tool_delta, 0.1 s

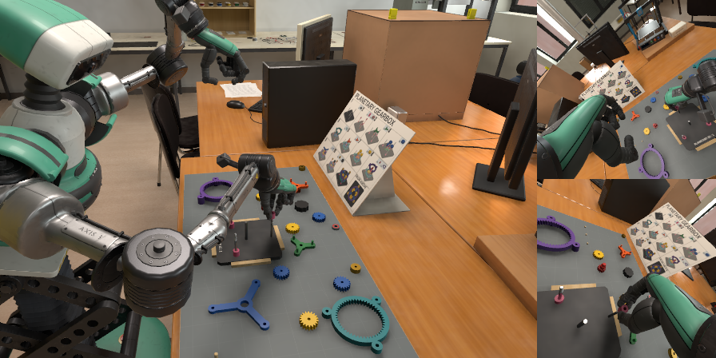R 18 546 802, -1 100 5, 50 -4 87, 6, tips 15 33 124, 25 52 126, 6 56 125, -10 42 56, -22 42 51. L -104 248 910, 0 100 0, -99 0 -17, 19, tips 17 -23 106, 17 -70 108, 6 -44 74, -10 -40 66, -22 -38 60. Base. Camera 1377, 1 49 87, 100 -2 0

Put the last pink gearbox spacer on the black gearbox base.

R499500510499500500494t501510497i498494498m500495498r500500500l501499500 L500500500500500500501t500500500i500500499m500500500r500500500l500500500 B500500500
